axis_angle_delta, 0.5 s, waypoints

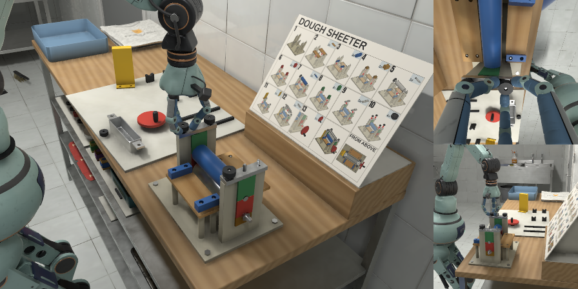R 364 -305 202, -1 1 -100, -88 47 1, 27, tips 0 -21 146, 18 9 146, -21 10 147. Base. Camera 13 -978 660, 46 69 -56, 84 -54 2

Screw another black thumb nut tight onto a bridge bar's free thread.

position: 0.0 0.0 0.8; rotation: 0.01 -0.01 1.00 59.7; gripper: 2.9; thumb: 0.0 -0.2 0.1; index: 0.1 0.3 0.0; middle: 0.1 0.1 0.0
base: 0.0 0.0 0.0
